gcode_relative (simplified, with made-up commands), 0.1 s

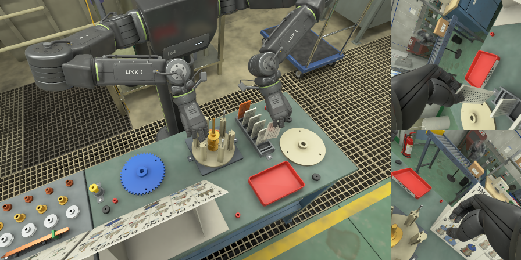R 481 -127 242, 0 0 -100, 100 -1 0, 17, tips 12 25 105, 20 54 105, 5 54 106, -8 33 56, -18 33 50. L 539 128 200, 8 30 -95, -97 26 0, 1, tips 13 -31 105, 20 -45 106, 5 -46 105, -8 -35 51, -18 -33 46. Base. Camera 837 -281 824, -53 21 -82, 44 90 -6

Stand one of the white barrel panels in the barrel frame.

T1 G91 G1 X0.0 Y0.0 Z0.0 A0.0 B0.0 C0.0 S16.3
T2 G91 G1 X-0.2 Y-1.2 Z6.1 A0.0 B0.0 C-3.9 S0.1
